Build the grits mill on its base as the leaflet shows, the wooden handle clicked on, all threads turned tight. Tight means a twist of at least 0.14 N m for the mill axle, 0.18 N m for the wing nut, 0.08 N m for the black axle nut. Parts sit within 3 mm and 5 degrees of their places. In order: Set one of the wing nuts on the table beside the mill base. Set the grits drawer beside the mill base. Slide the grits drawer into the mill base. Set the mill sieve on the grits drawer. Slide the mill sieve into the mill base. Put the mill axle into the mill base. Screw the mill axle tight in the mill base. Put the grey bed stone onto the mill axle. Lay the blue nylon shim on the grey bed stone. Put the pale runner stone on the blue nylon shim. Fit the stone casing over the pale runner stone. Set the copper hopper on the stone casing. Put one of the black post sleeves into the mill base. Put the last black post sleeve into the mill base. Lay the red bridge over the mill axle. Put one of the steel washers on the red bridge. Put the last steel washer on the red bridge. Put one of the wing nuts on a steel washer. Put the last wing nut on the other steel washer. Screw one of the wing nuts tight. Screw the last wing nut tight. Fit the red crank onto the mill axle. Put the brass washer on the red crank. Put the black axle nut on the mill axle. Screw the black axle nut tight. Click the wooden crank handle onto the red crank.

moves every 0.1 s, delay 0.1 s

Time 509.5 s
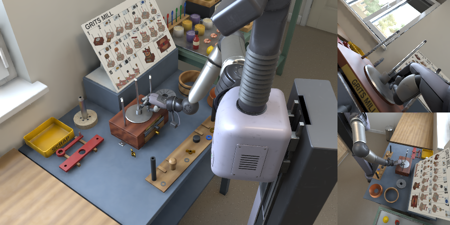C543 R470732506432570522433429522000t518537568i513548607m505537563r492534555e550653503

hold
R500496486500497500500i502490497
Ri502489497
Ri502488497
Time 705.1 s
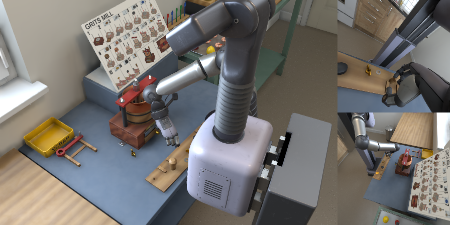C543 R502737462511599508546502411017t514518590i514560592m505536562r491534555e547658485

R530529484499485499500
R520525489
R511521494500495499500
R505514497
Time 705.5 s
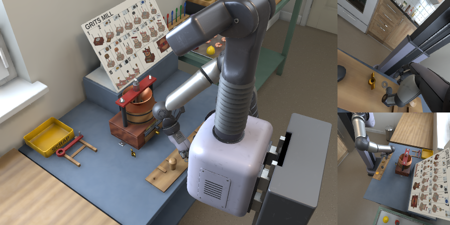C543 R513747457511599508561500421017t514518590i514560592m505536562r491534555e548660484

hold
R500502499
hold
hold
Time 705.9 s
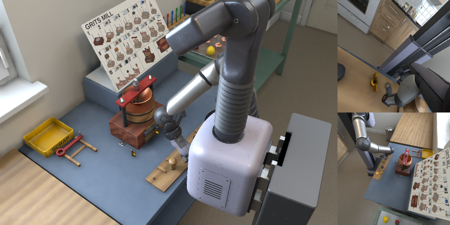C543 R514751456511599509563500422017t514518590i514560592m505536562r491534555e546662484

hold
hold
R499499500
hold
hold
R499500499
R499500499
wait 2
R500504499
R499510498500499500500
R499513498
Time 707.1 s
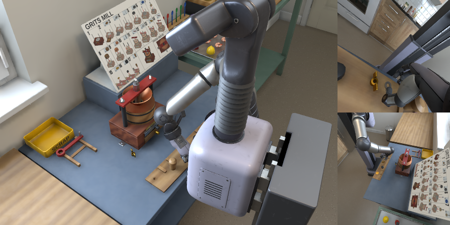C543 R513751456511599509562500422017t514518590i514560592m505536562r491534555e546662484

R500513499
R500509499
hold
hold
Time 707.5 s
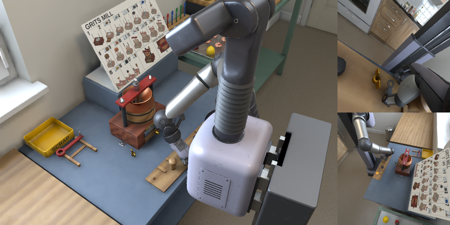C543 R513755456511599509563500422017t514518590i514560592m505536562r491534555e543663484

Rt500504500i500496500
Rt500505500i500495500
hold
Ri500495500
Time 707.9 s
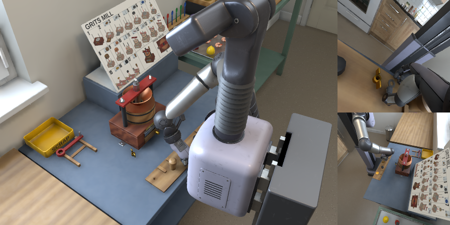C543 R513756456511599509563500422013t514521590i514557591m505536562r491534555e543663484

Rt500502500i500495500
Rt500502500
Rt500503500i500495500
Rt500503500i500495500
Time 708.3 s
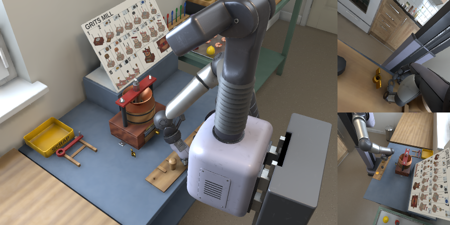C543 R513756456511599509563500422008t514524590i515552591m505536562r491534555e543663484

Rt500500499i500499499
Rt501503498i501497498m500500499r500500499
Rm500500497r500500498
Rt501505498i501495498
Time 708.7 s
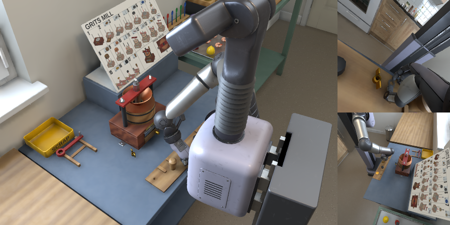C543 R513756456511599509563500422007t514524590i515551591m505536562r491534555e543663484

Rm500500497r500500498
R500496499t500505498m500500497r500500498
R500491499i501494498r500500498
R500486499
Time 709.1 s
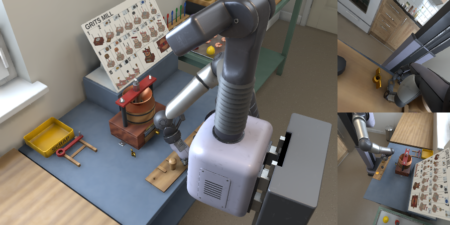C543 R513755456511599509563500422007t515525590i515551592m505536558r491534552e543663484

R500484499i501494497m500500497r500500498
R500488499
hold
Rm500501498r500501498
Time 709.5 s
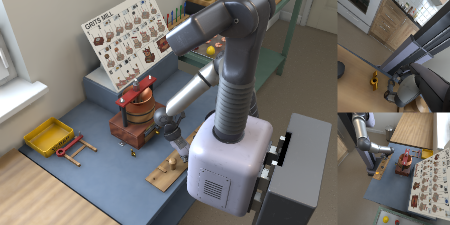C543 R513751456511599509563500422007t514525591i515551592m505536555r491534550e545662484

hold
hold
R499491501500501500500r500501498
R498484503500503500500
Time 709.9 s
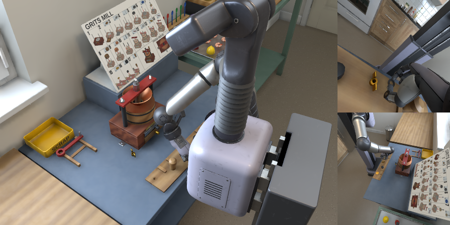C543 R513751456511599509563500422007t514525591i515551592m505537553r491535548e546661484

R495477509500509500500
R492474516500515500500
R488469525501523499500
R484464534501529499500
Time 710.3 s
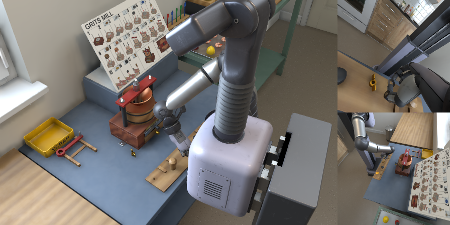C543 R512745458512599508557500418007t514525591i515551592m505537553r491536547e549659485

R481458542501536499500
R478452548500541499500
R476447553500546499500
R474444556500549498500
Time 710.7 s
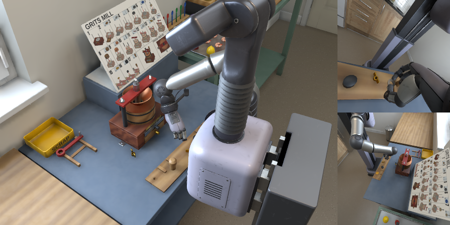C543 R507733470515599504526500403007t514525591i515551592m505537553r491536547e555655484

R472445559500550498500
R470447560500550498500
R467452561500550499500
R465457560500550499500
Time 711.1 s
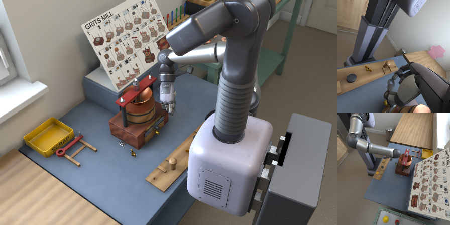C543 R498716488517598495473500404007t514525591i515551592m505537553r491536547e558652484

R465464557500547499500
R467469553499543499500
R470474546499536499500
R473477538500531500500
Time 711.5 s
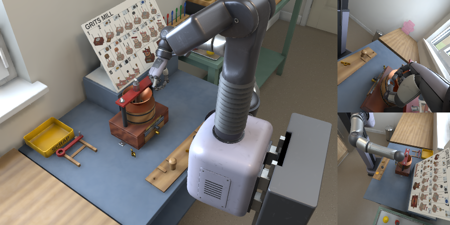C543 R488704507514598486428500430007t514525591i515551592m505537553r491536547e552650485

R477482528500524500500
R481488520500518500500
R487498512500511500500
R492507507501506500500
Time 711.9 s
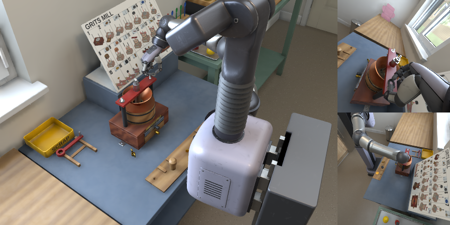C543 R480698517510598482411500454007t514525591i515551592m505537553r491536547e546648485

R496509503501503500500
hold
hold
R500500498
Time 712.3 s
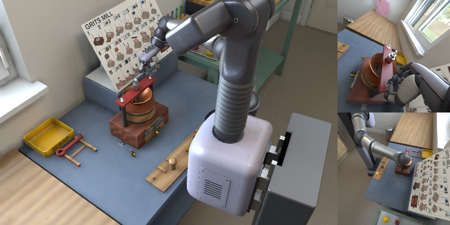C543 R477700520509598482409501459007t514525591i515551592m505537553r491536547e543649486

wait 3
R499500498
hold
hold
R499499499
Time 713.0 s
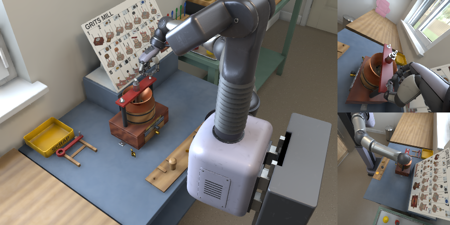C543 R477700519509598482409501459007t514525591i515551592m505537553r491536547e543649486

hold
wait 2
R501500498500500498500
R502500498501500497500
R501502498
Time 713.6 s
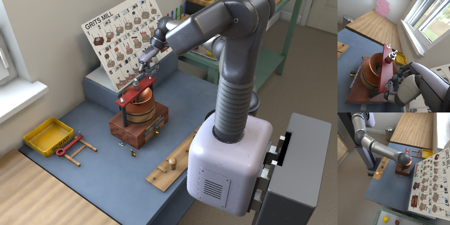C543 R477700519509598482409501459007t514525591i515551592m505537553r491536547e543649486

R501504499
R501506499
R500508499
R501509499
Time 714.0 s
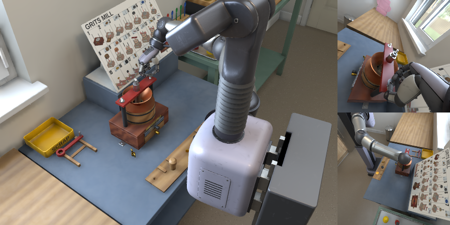C543 R477701519511598483409503459007t514525591i515551592m505537553r491536547e543649486

R501509499t501504498i500496498
R501506499t500501499i500498499
Rt500499500i500501500
Rt499497500i500502500
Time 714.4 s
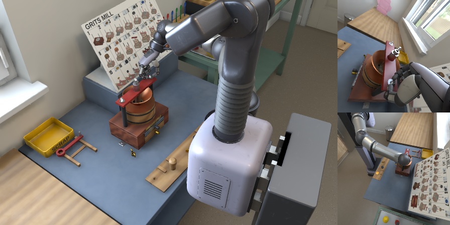C543 R477704519511598483409503459007t515525591i515551592m505537553r491536547e542650486

Rt499496501i500504500
Rt500497500i500505500m500500501r500500501
Rt500499500m500499505r500499504
Ri499502500m500500505r500498505
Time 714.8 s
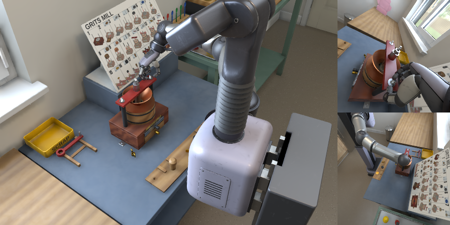C543 R478705519511598483409503459013t514521591i515555592m505537553r491536547e542650486

Rm500500505r500498506
Rm500500505r500499505
hold
hold
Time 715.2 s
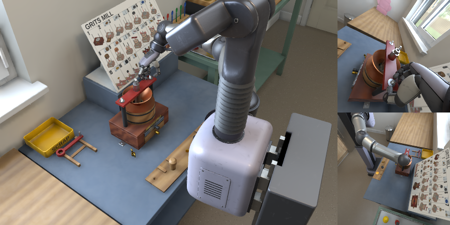C543 R478705519511598483409503459013t514521591i514557592m505537559r491534553e542650486

R500490498m500500501r500500501
R500481498m500500501
R500475498
R500475499
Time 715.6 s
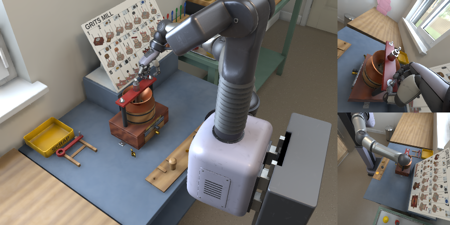C543 R478703519511598483409503459013t514521591i514557592m505537562r491534555e543649486

R500482499
hold
hold
hold
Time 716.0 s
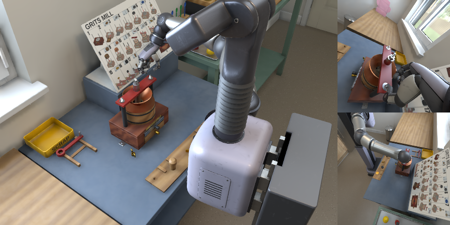C543 R478697519511598483409503459013t514521591i514557592m505537562r491534555e543647486

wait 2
Rt501498503i500504504m500500503
Rt501490511i500513512m499504519
Rt500478513i502524513m499520535
Rt500474510i505524508m500546538
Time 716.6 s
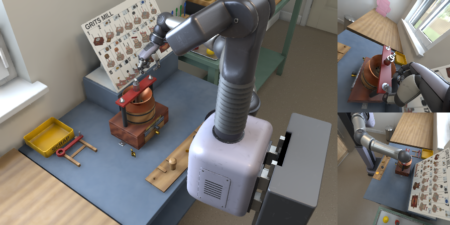C543 R477697519511598483409503459018t514518595i514562597m505536568r491534555e543647486

Rt499478503i503517501m501545524
Rt498488500i504509499m501535508
Rt498495499m501516500
hold
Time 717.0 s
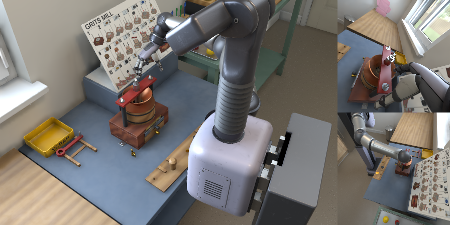C543 R477697519511598483409503459081t514491604i518587605m505583606r491534555e543647486

R501498498t500505501i501494501m500496500
R504498495501497500500t500513501i500485501m500488500
R509498490501493500500
R516499483502488501500t500512500i500489500m500489500
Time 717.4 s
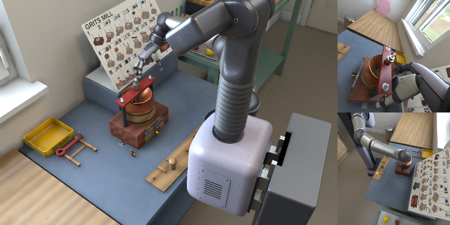C543 R478696519511598483409503459075t513495605i520582606m505583606r491534555e544647486

R523501476503483502500t500511500i500489500m500488500
R529506468504477503500t500513500i500488500m500488500
R534514460504471504500t500513500i500489500m500488500
R535529453504466505500t500501500i500499500m500499500
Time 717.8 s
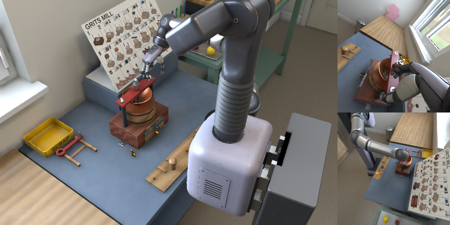C543 R484697513512599488416503445045t513510605i520567605m505569606r491534555e551648485

R535542447503463506500t500505499i500497499m500497499r500500499
R534553444503462507500t500503500i500496500m500495500r501500500
R534559442502463507500m500495500
R534561442502467507500t500501500i500500501m500498500r500500501
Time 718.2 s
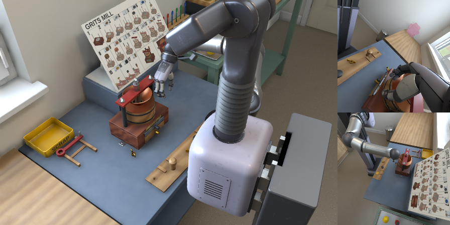C543 R495708498509600496443502418032t513517604i520561605m505563605r491534555e563650482

R536560442501471506500t500505499i500498499m500498499r499500500
R537557443500478504500t500502500i500499500m500499500
R538553445500483503500t500503500i500497500m500498500
R534547451500488502500t500506499i500496500m500496500r500500498
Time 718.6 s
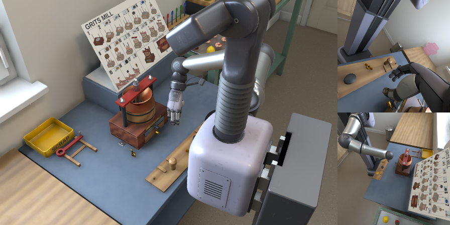C543 R506727481503600500473501404025t513521604i520558605m505559605r491534555e570653479

R529540459500491502500t500499500i500501500m500499500r501500500
R520533471i500502500m500501500
R512526483500497501500
R505517492r500500501
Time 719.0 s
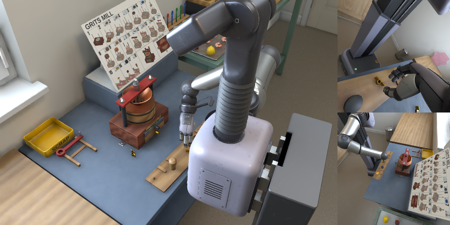C543 R515741467500600500484500401023t513522604i520558605m505558605r492534555e573654477

R502509497
hold
hold
hold
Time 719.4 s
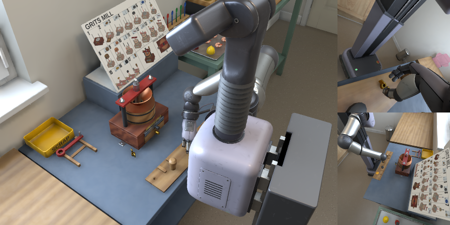C543 R517746465500600500485500401026t513520604i520559605m505559605r492534556e572654478

hold
R499506499500499500500
R499512499
R499518499
R499518499500499500500
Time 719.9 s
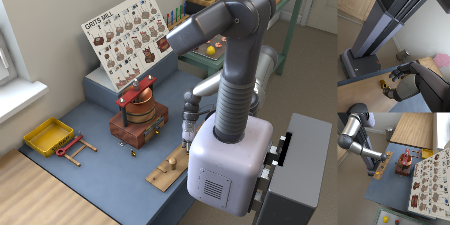C543 R517747465500600500485500401026t513520604i520559605m505559605r492534556e571654479

R499513499
hold
hold
Rt500504500i500496500m500496500
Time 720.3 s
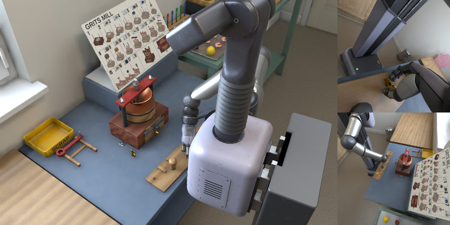C543 R517752465500600500486500401026t513520604i520558605m505559605r492534556e567655480

Ri500495500m500495500
R500501500t500504500
Rt500504500i500494500m500495500
Ri500494500m500495500
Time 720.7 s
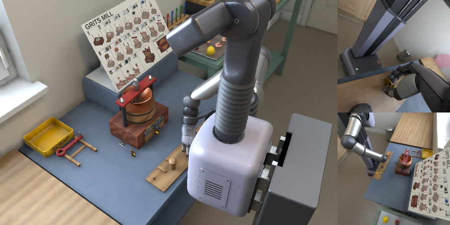C543 R517752465500600500486500401019t513524604i520556606m505555605r492534556e567655480

Rt500504500i500494499m500495500
Rt500504500i500493499m500495500
Rt500499500i500493499m500500499
Rt499500500i500498500m500499500
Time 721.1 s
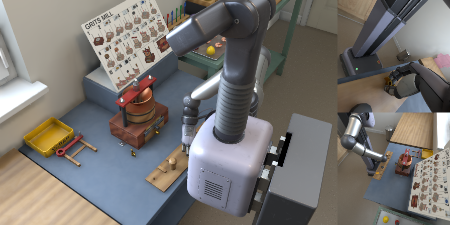C543 R517752465500600500486500401011t513527605i520551605m505550605r492534556e567655480

Rt500505499m500497499r500500499
Rt501511497i499498499m500495499r500500498
Rt501513496i499496498m500494498r500500497
R500500500
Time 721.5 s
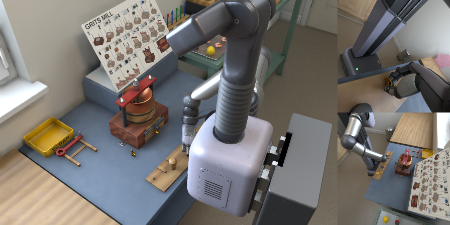C543 R517752465500600500486500401010t513527605i520550606m505549605r492534555e567655480

R499495500i499494498m499494497r500500498
R499490500r500500498
R499485499r500500498
R500483499
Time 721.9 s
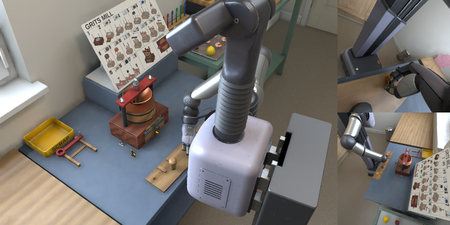C543 R517751465500600500486500401008t513529604i520549605m505549605r492534552e568655480

R500487499r500500498
hold
hold
Rr500501498
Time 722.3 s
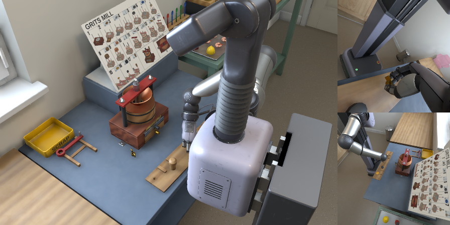C543 R517747465500600500486500401008t513529604i520549605m505549605r492534550e571654479

hold
hold
R499492500500501500500
R497484503500503500500r500501499
R493477509500508500500
